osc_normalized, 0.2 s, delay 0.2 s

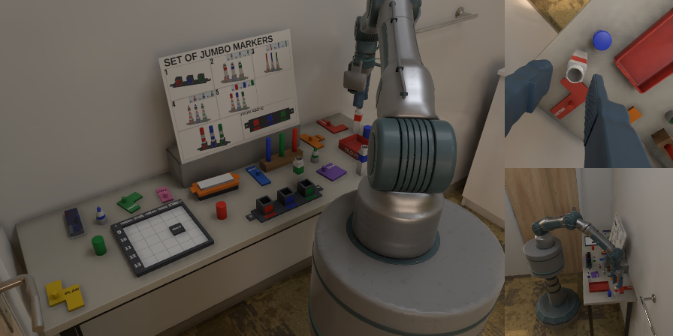R 484 -563 124, 0 0 -100, -33 94 0, 40. Base. Camera -233 610 784, 60 -56 -57, -70 -72 -2

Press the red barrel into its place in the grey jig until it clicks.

[0.001, -0.011, -0.120, -0.001, 0.007, 0.000, 0.11, 0.000, 0.000, 0.000]
